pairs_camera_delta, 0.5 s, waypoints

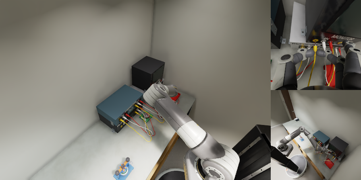R 187 17 1304, -33 3 94, 67 -70 26, 3, tips 0 -16 160, 30 94 177, 0 11 162, -30 94 177. Base. Camera 1017, -1 -75 -67

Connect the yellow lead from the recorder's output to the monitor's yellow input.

position x=-6 y=-2 z=+4 rotation rx=+0.0 ry=+0.0 rz=+0.0 grip=-3 thumb thumb_x=+0 thumb_y=+13 thumb_z=-8 index index_x=+0 index_y=-1 index_z=+0 middle middle_x=+0 middle_y=-20 middle_z=-13 ring ring_x=+0 ring_y=-1 ring_z=+0 | base forward=+0 left=+0 turn_left=+0.0
